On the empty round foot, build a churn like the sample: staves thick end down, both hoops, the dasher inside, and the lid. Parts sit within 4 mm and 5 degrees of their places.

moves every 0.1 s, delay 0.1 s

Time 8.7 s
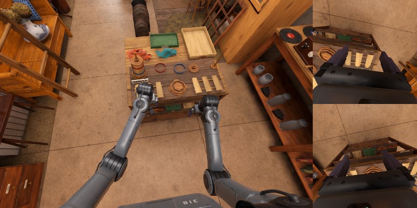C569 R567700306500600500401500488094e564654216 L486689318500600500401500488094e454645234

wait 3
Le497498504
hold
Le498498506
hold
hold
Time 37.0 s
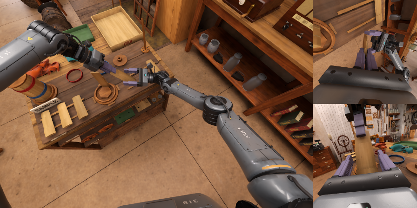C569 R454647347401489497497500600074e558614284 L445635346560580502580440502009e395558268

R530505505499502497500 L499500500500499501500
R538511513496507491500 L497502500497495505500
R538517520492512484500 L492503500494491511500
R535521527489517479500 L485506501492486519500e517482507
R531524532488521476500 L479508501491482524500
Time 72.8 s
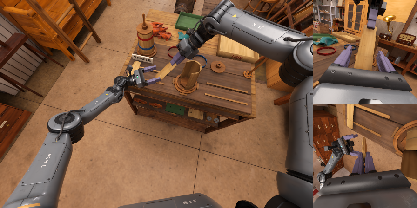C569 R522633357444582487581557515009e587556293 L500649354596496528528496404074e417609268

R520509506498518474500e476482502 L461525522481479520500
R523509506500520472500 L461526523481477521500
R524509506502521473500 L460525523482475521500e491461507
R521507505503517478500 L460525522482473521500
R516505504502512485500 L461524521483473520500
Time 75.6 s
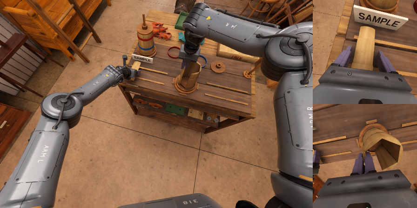C569 R540645360499600500596501472009e572553296 L460684384519574564596500472074e427592278

hold
hold
R500501500
hold
hold
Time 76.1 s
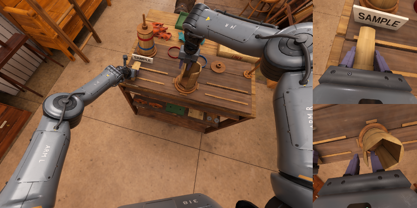C569 R540646360499600500596501472034e572554296 L460684384519574564596500472053e427592278

R500497500 L499499500
R500484500 L499493500
R499471500500500501500 L501485500
R496473500499497504500 L508474497502504498500
R493481499498492508500 L516467493504510494500
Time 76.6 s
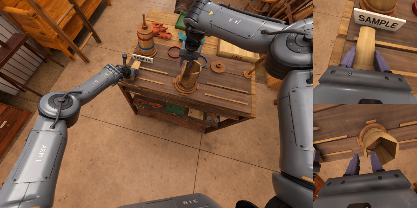C569 R540639360498600501596502472034e573550295 L460681384519574564596500472053e425589278

R489487497498488514500 L529469486507518489500
R486490497498485519500 L542474480511524484500
R486492497498483521500 L549477475514527481500
R485491497499484521500 L549477473516528480500
R485490497501485522500 L549475473518527480500
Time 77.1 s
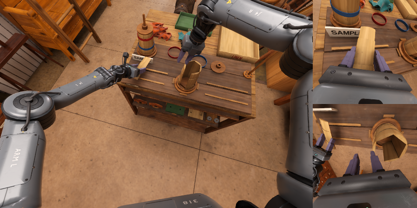C569 R534631359471595494596529495034e581549293 L478665375556555562579487440053e410585275

R487490498502485521500 L549475473519526479500
R490492498502488517500 L549476471520524478500
R492494499502493512500 L545476472520522479500
R496497499501497507500 L536480476517518482500
L527486481513513486500
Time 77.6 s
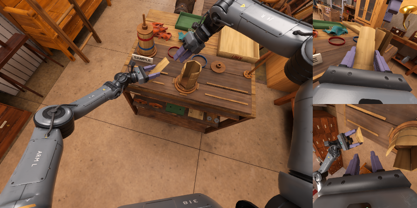C569 R527627358443581486579559518034e588554292 L504651360593507536537492407053e418604271

L515493488507507491500
L505498495503503496500
hold
hold
hold
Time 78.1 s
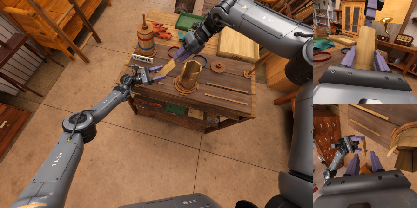C569 R526626358441580486578560518034e589554292 L511647354597489523523500403053e429613269

hold
hold
R497504499
R493508498
R489513497
R487516497500499499500
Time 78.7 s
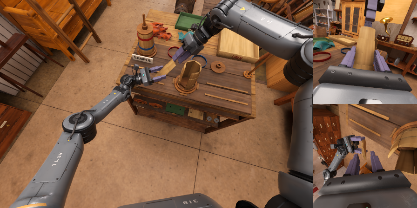C569 R525628358441580486578560518034e589555293 L511647354597489523523500403053e429613269

R490512497
R495506499500500500466
R499503500
hold
hold
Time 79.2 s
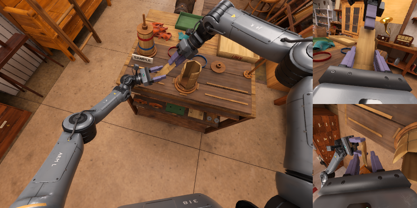C569 R521634356442580485578560519033e587558294 L511647354597489523524500403053e429613269

hold
hold
L500500500500500500521
hold
hold
hold
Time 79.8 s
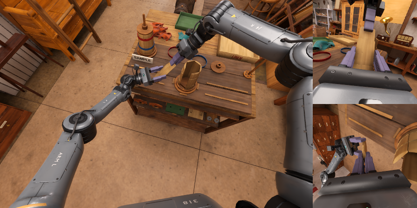C569 R521633356442580485578560519009e587558294 L512647354597490523523500403053e429613269

hold
hold
L498500500
L486501497
R501500499501499499500 L472503493
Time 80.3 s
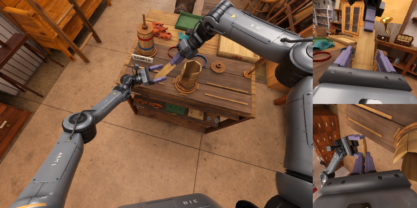C569 R521634357442580486578560519009e587558294 L511647354597490523523500403074e429613269

R504502497504496495500 L460505490
R510505495508492490500 L458504489
R518507492511486484500 L471503492
R525508490514481479500 L487501496
R529509489514479476500e490477497
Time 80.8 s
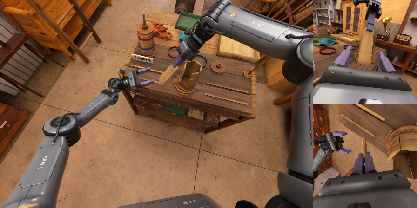C569 R525636354457589489582544535009e586552293 L493649350597490523524500403074e415612265

R529509488511479476500e490487499
R525507489508483480500e493491499
R519504491505488486500e495492499
R512503494502493493500
R506502497
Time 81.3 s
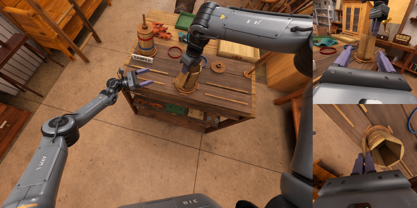C569 R539639348497600499574503568009e583544291 L492648350597490523523500403074e414612265

hold
hold
R499500500500500499500
hold
hold
